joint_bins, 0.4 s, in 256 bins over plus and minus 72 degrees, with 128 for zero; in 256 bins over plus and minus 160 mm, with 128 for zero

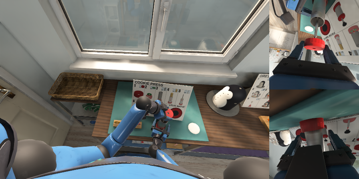R joints -44 -26 97 -75 -59 -80, 389 -178 63, 87 -32 -38, 34 94 0, 94. L joints -40 6 116 27 -85 -33, 390 -175 254, 13 -70 -71, 98 18 0, 64. Torso joints 766. Base. Camera 104 5 882, 58 4 -81, 7 -100 0

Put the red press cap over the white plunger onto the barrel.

128 130 123 126 129 132 255 128 128 128 128 128 128 148 128 128 128 128
